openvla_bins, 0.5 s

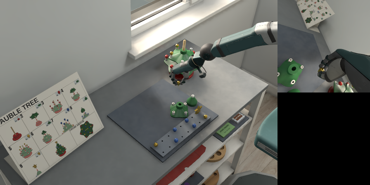R 197 -50 1590, 3 65 76, -97 -17 18, 10, tips 15 36 124, 24 61 125, 6 61 125. Camera 1195, 0 -73 -68

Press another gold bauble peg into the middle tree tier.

145 50 179 130 155 155 0 128 128 128 128 128 128 128 128 128
